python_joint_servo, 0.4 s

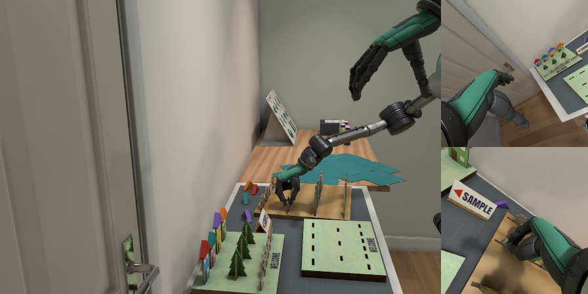R joints 40 33 -58 83 20 -60 55, 562 -164 56, 0 0 -100, 99 -10 0, 0, tips 15 39 124, 24 53 126, 6 54 125, -9 40 61, -21 40 55. L joints -4 79 51 116 86 -102 18, 348 430 506, 0 0 -100, -100 -1 0, 96, tips 15 12 123, 21 -106 124, 4 -106 125, -13 -107 122, -28 -104 102. Torso joints 387. Base. Camera 485 1252 621, 20 -95 -25, -98 -20 -4
right.servo_j([0.704, 0.575, -1.008, 1.446, 0.349, -1.047, 0.965])
right.gripper.move(0.000)
right.move_thumb(0.015, 0.039, 0.124)
right.move_index(0.024, 0.053, 0.126)
right.move_middle(0.006, 0.054, 0.125)
right.move_ring(-0.009, 0.040, 0.061)
right.move_little(-0.021, 0.040, 0.055)
left.servo_j([-0.063, 1.386, 0.897, 2.017, 1.508, -1.776, 0.309])
left.gripper.move(0.096)
left.move_thumb(0.015, 0.012, 0.123)
left.move_index(0.021, -0.106, 0.124)
left.move_middle(0.004, -0.106, 0.125)
left.move_ring(-0.013, -0.107, 0.122)
left.move_little(-0.028, -0.104, 0.102)
torso.move(0.387)
base.move(0.000, 0.000, 0.000)

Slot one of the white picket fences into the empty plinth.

right.servo_j([0.694, 0.555, -1.024, 1.591, 0.297, -1.184, 1.029])
right.move_thumb(0.016, 0.050, 0.120)
right.move_index(0.023, 0.047, 0.124)
right.move_middle(0.006, 0.050, 0.123)
right.move_ring(-0.009, 0.041, 0.058)
right.move_little(-0.021, 0.040, 0.053)
left.servo_j([-0.063, 1.385, 0.897, 2.016, 1.507, -1.776, 0.308])
